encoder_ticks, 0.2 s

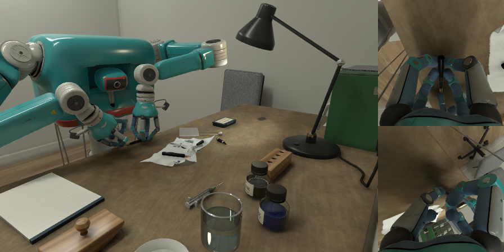R joints 34 51 -39 138 75 -72 -19, 294 -103 29, -4 63 -78, -5 78 63, 7, tips 0 -1 124, 19 0 91, 0 20 91, -19 0 91. L joints 94 25 -86 118 -99 72 152, 304 -14 22, 2 -12 -99, 77 63 -6, 14, tips 0 14 122, 14 0 122, 0 -13 122, -14 0 122. Torso joints 313. Camera 930 -500 315, -63 72 -31, 75 66 -1
2434,2632,1602,3620,2905,1225,1836,7,0,-1,124,19,0,91,0,20,91,-19,0,91,3113,2337,1074,3388,916,2871,3776,14,0,14,122,14,0,122,0,-13,122,-14,0,122,313

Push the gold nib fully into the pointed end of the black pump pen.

2429,2637,1604,3622,2907,1228,1833,6,0,1,124,19,0,91,0,20,91,-19,0,91,3113,2336,1074,3387,916,2870,3776,0,0,9,119,8,-1,119,2,-7,118,-8,-1,119,313
